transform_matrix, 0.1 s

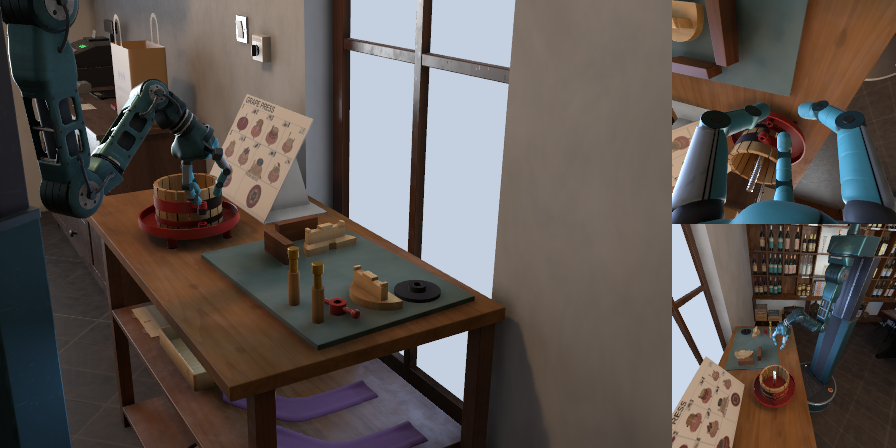R 418 -53 176, 19 2 -98, -63 77 -11, 40, tips 0 -28 153, 25 14 152, -24 14 153. Base. Camera -836 -1065 678, 83 45 -34, 48 -88 0
matrix: -0.752 -0.630 0.194 0.418 -0.639 0.769 0.020 -0.053 -0.162 -0.108 -0.981 0.176; gripper: 0.040; thumb: 0.000 -0.028 0.153; index: 0.025 0.014 0.152; middle: -0.024 0.014 0.153
base: 0.000 0.000 0.000

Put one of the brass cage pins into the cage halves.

matrix: -0.803 -0.560 0.204 0.399 -0.572 0.820 -0.004 -0.105 -0.165 -0.120 -0.979 0.173; thumb: 0.000 -0.028 0.152; index: 0.025 0.015 0.152
